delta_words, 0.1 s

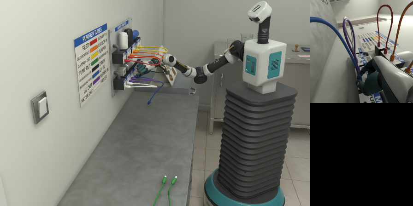R -111 636 1881, -78 59 -21, -14 -50 -85, 2, tips 15 34 123, 17 58 124, 6 45 63, -10 43 56, -22 42 51. Base. Camera 1668, 0 40 92, 100 0 0

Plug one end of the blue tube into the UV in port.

R left 3 away 1 tipaway 0 close 2t504532484i505470482m500500500r500500500l500500500 B500500500
